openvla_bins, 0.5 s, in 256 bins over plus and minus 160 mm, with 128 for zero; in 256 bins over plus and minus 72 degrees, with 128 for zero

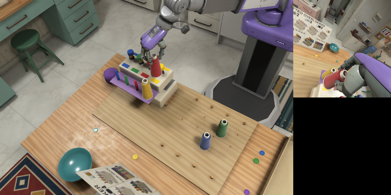R 30 -153 928, 12 57 81, -89 42 -17, 28, tips 16 25 122, 24 67 123, 6 68 123, -8 28 65, -16 31 56. Base. Camera 1037, -11 -57 -81

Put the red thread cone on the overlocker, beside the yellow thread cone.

64 135 144 128 128 128 35 127 128 128 128 128 128 128 128 128 128 128 128 128 128 128 128 128 128
